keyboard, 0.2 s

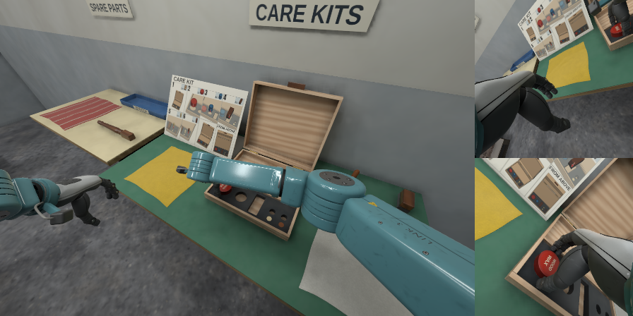R -44 496 390, 0 100 0, 49 0 87, 66, tips 16 6 125, 24 88 126, 6 86 125. L -351 402 244, 0 100 0, 0 0 -100, 61, tips 15 -9 124, 24 -85 125, 6 -85 125. Base. Head 0 43. Camera 1335, 0 68 74, 100 0 0

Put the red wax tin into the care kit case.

R> d1 r18 index -1 -1 0
